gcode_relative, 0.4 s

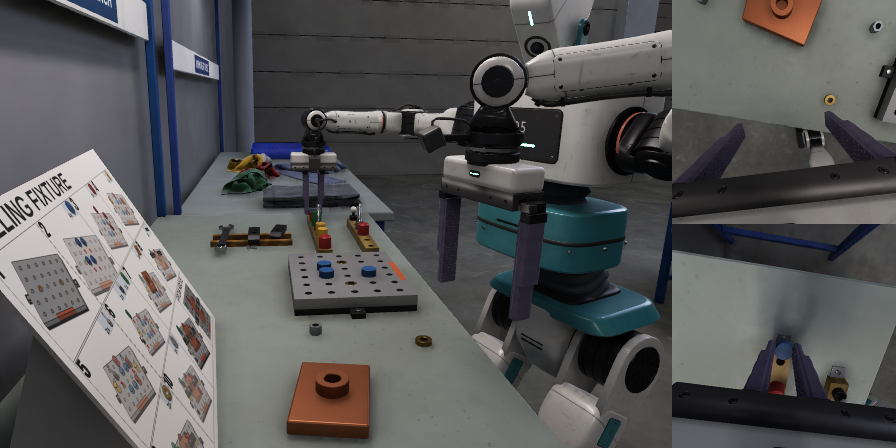R 307 -609 37, 0 0 -100, -95 31 0, 27. L 451 272 128, 0 0 -100, 0 -100 0, 128. Base. Camera 895 758 372, -42 -87 -25, -90 43 2

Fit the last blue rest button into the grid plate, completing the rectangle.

T1 G91 G1 X-0.2 Y0.9 Z20.7 A0.0 B0.0 C0.0 S0.0
